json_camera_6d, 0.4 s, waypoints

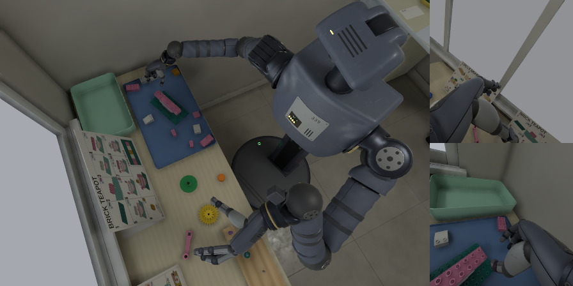R -290 -295 1253, -9 62 78, -96 -25 10, 25, tips 15 19 124, 15 75 125, 7 44 74, -10 40 66, -21 39 60. L -17 191 589, -83 -8 54, 29 -91 31, 96, tips 15 12 123, 21 -106 124, 4 -106 125, -13 -107 122, -28 -104 102. Base. Camera 1160, 0 -36 -93
{"right": {"position": [-0.290, -0.295, 1.253], "rotation": [-0.259, 0.740, -0.620, -0.962, -0.255, 0.098], "gripper": 0.025, "thumb": [0.015, 0.019, 0.124], "index": [0.015, 0.075, 0.125], "middle": [0.007, 0.044, 0.074], "ring": [-0.010, 0.040, 0.066], "little": [-0.021, 0.039, 0.060]}, "left": {"position": [-0.017, 0.191, 0.589], "rotation": [-0.469, -0.412, -0.781, 0.288, -0.908, 0.306], "gripper": 0.096, "thumb": [0.015, 0.012, 0.123], "index": [0.021, -0.106, 0.124], "middle": [0.004, -0.106, 0.125], "ring": [-0.013, -0.107, 0.122], "little": [-0.028, -0.104, 0.102]}, "base": [0.000, 0.000, 0.000]}

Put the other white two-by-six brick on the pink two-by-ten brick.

{"right": {"position": [-0.307, -0.335, 1.282], "rotation": [-0.605, 0.522, -0.601, -0.757, -0.612, 0.230], "gripper": 0.025, "thumb": [0.015, 0.019, 0.124], "index": [0.015, 0.075, 0.125], "middle": [0.007, 0.044, 0.073], "ring": [-0.010, 0.040, 0.065], "little": [-0.021, 0.039, 0.060]}, "left": {"position": [-0.017, 0.192, 0.589], "rotation": [-0.469, -0.412, -0.781, 0.288, -0.908, 0.306], "gripper": 0.096, "thumb": [0.015, 0.012, 0.123], "index": [0.021, -0.106, 0.124], "middle": [0.004, -0.106, 0.125], "ring": [-0.013, -0.107, 0.122], "little": [-0.028, -0.104, 0.102]}, "base": [0.000, 0.000, 0.000]}
